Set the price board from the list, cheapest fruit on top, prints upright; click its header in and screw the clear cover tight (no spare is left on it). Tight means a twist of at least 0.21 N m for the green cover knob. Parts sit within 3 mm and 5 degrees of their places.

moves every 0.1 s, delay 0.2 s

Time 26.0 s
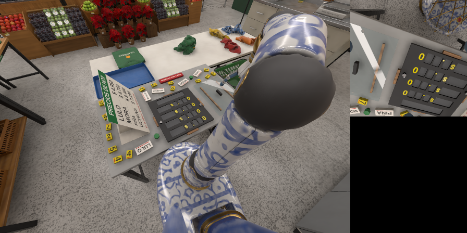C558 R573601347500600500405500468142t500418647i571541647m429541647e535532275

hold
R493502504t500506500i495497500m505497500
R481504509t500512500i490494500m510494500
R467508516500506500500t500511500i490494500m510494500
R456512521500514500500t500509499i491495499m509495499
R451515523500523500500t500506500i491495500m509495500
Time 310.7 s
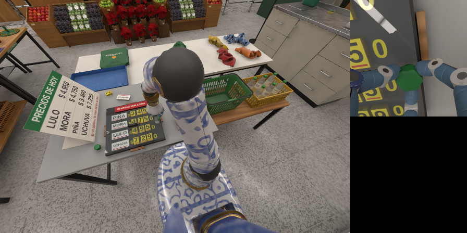C558 R472657344500600499590500456024t500481645i520507645m485514645e503539293

Rm513480489
Rt500512494i476500489m512479489
hold
hold
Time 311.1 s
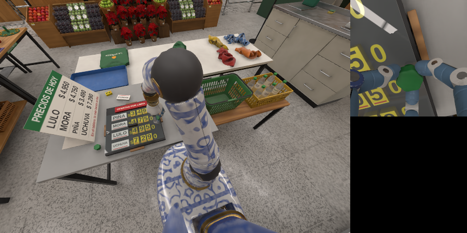C558 R472658344499600499586500449024t500481645i519506645m485514645e503539292

Rt500510495i479501491m511482491
Rt500504498i492499497m505493497
Rt500499500i501500500m499500500
Rt500499500i501501500m499500500
Rt500499500i501502500m498500500
Rt500498500i501502500m498500500
Rt500497500i501502500m497501500
Rt500498500
Rt500498500i501503500m497500500
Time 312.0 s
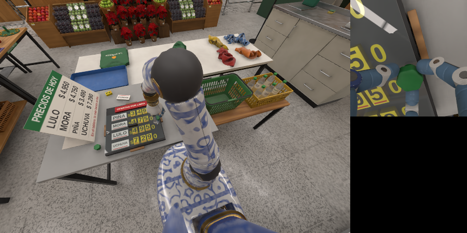C558 R472657344499600499586500449030t500478645i522508645m483516645e503539292

R500498500t500497501i501504501m496499501
R500495500i501504501m496498501
R501490500t500497501i501503501
R501487500t500498501
R500490500m499500500
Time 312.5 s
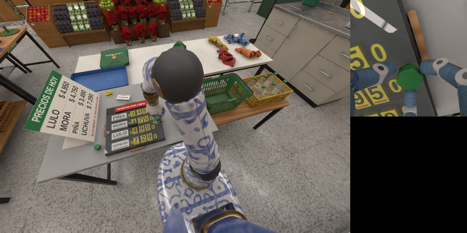C558 R472657344499600499586500449036t500474646i523512646m478515646e503539292

Rm499500500
hold
hold
R493491496500497500500t500497500i503502500m497501500
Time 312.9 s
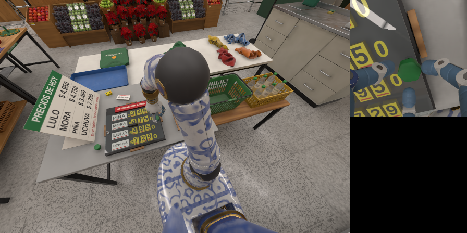C558 R472653344499600499586500449039t500472646i524513646m476514646e505538290

R484482491500491500500
R475483486500478500500
R469490484500465500500
R469495485500457500500
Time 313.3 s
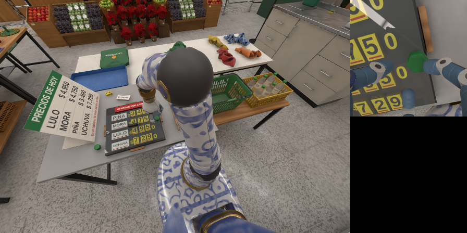C558 R468648342499600499590500457044t500469646i526515646m474515646e506537289

R472496486500455500500
R475498487500455500500
R477499488500455500500
R478499488500455500500
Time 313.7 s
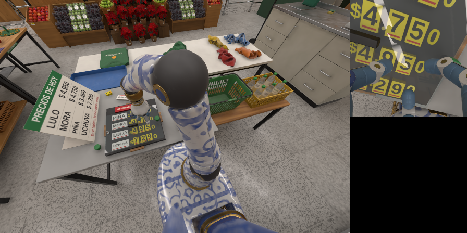C558 R455646335500600500598500518045t500469647i526515646m474515646e504537287

R479499489500455500500
R479499489499455500500
R480499490499455500500
R480499490500455500500
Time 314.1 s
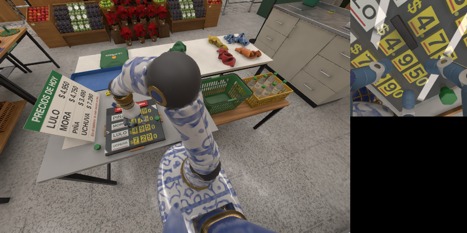C558 R446646330501600500566500575045t500469647i526515646m474515646e501538288

R481500490500455500500
R481500490500455500500
R481500490500455500500
R481500490500455500500
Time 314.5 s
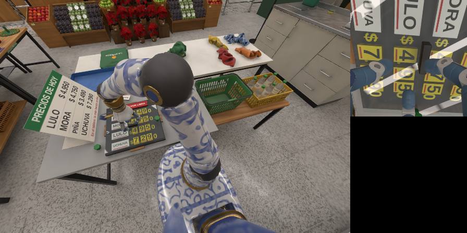C558 R438646325501600500505500600045t500469647i526515646m473515646e499540290

R481500490500455500500
R481500490500455500500
R481500490500454500500
R481500490499454500500
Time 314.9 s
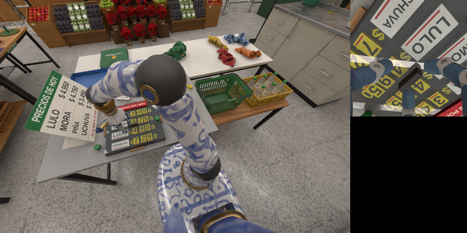C558 R430646321501600501442500582045t500469647i526515646m473515646e496542293

R481500490499455500500
R480500490500455500500
R479501489500455500500
R479501489500455499500
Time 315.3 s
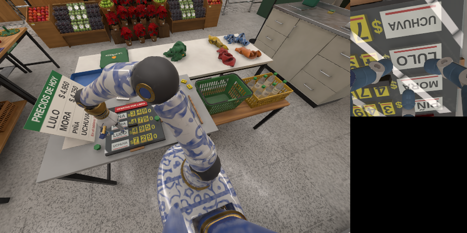C558 R422646316500600500404500528045t500469647i526515646m473515646e492545296

R479501489500455500500
R478502488500455500500
R476503487500455500500
R474505486500455500500
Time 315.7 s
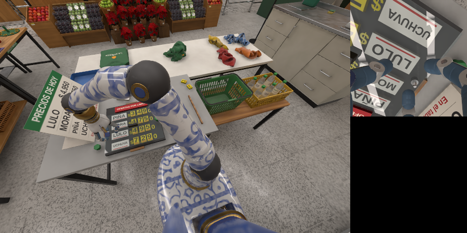C558 R413646311500600500407500463045t500469647i526515646m473515646e487549300

R472506485500456500500
R467511483500458500500
R464516481500463500500
R471522484500477500500
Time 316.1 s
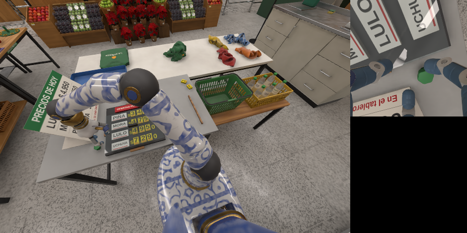C558 R401648305500600500449500414045t500469647i526515646m473515646e479557303

R482524490500491501500
R491517495
hold
hold
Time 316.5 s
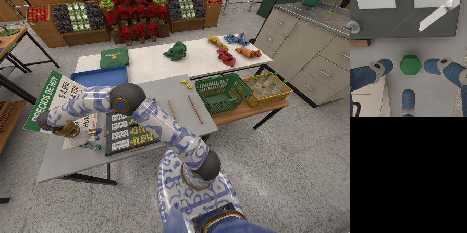C558 R391658299501600499476500403045t500469647i527515646m473515646e469568303

hold
hold
R502503500t500503500i498499500m502499500
R503507499501500500500t500502499m502499499
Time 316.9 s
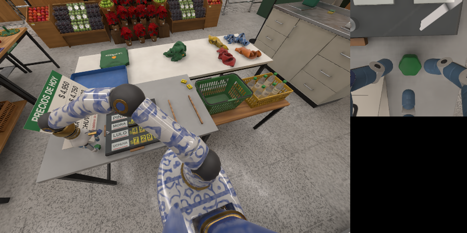C558 R391658299500600500475500403045t500469647i527515646m473515646e468569303

R502511499t500505499i493496498m507496498
R500512499t500500501i499500500m501500500
R500511500t500503500i497498499m503498500
R500509500t500500501i501501501m499501501
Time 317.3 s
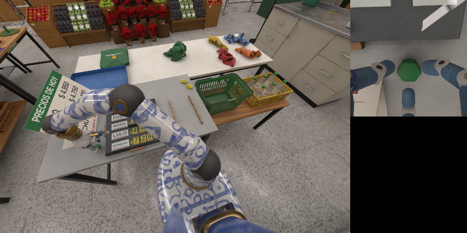C558 R391662299500600501475501403037t500473646i523513646m477513645e468569303

R501505500t500503499i498499500m502499500
Rt500499500i501501501m499501501
R500500500t500499500
hold
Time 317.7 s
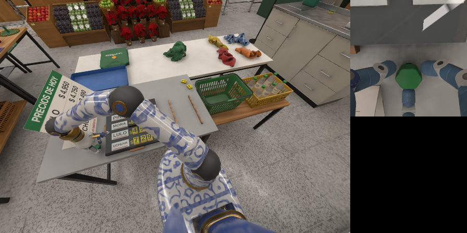C558 R391665299500600501475501403035t500474646i522513646m478513646e467570303

Rt500502500i498499500m502499500
Rt500504500i496497500m504497500
Rt500504500m504497500
Rt500504500i496497500m504497500
Rt500504500i496498500m504498500
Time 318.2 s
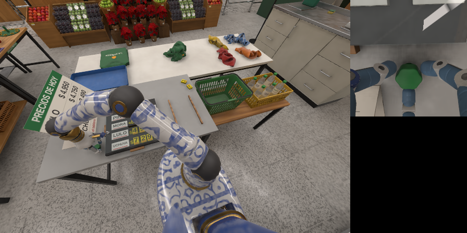C558 R391665299500600501475501403033t500475646i521512646m479512647e466570303

Rt500504500i499500500m501500500
Rt500502499i496498498m504498498
Rt500505498i492495496m509495496
Rt500507496i488493494m512493494
Ri489494495
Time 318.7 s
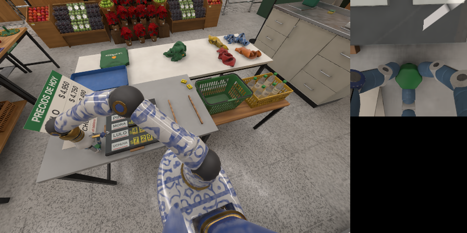C558 R391665299500600501475501403027t500479647i519511647m481511647e467570303

hold
Rt500507497
hold
R500498500m510494495
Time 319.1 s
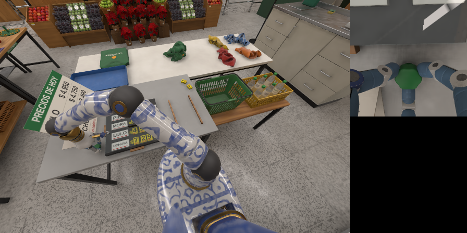C558 R391665299500600501475501403025t500479646i518510646m483510646e467570303

R500493500
R501485500
R503473504500498500500
R504465509500493500500
R507469517500479499500
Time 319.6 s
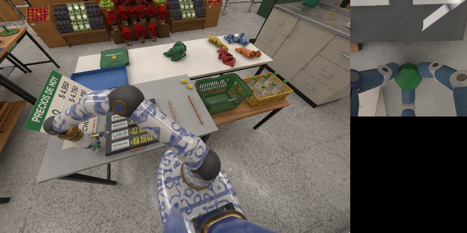C558 R391662299500600501475501403025t500479646i518510646m483510646e467569303

R510479523500464499500
R511489526500457499500
R510496525501456499500
R510499525501456499500
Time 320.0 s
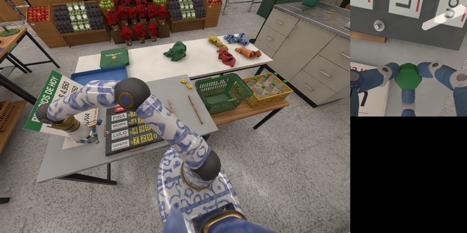C558 R394650305500600501505501400025t500479646i518510646m483510646e473565306

R511500525501458499500
R510506522500470500500e510507519
R507513516500483500500
R504511509
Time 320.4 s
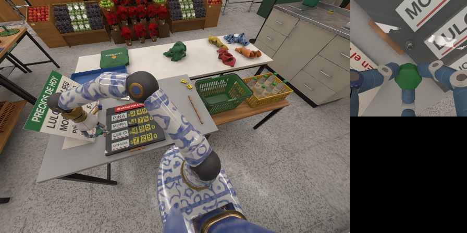C558 R398649316499600501563501423025t500479646i518510646m483510646e478566314

hold
R500500500500500500500
hold
hold
